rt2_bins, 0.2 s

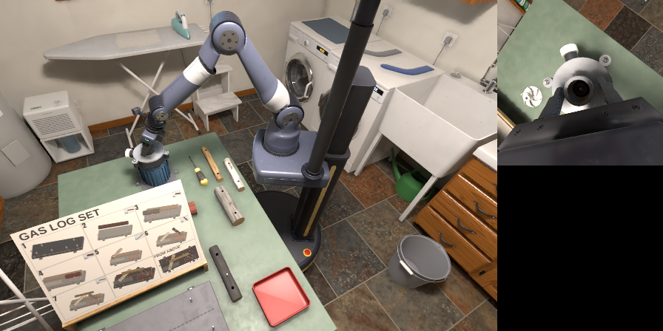R 603 92 971, 42 -4 -91, -10 -100 -1, 66. Base. Camera 197 848 1724, 0 -68 -74, -100 -4 5

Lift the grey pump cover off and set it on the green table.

0 128 128 128 128 129 128 196 128 128 128
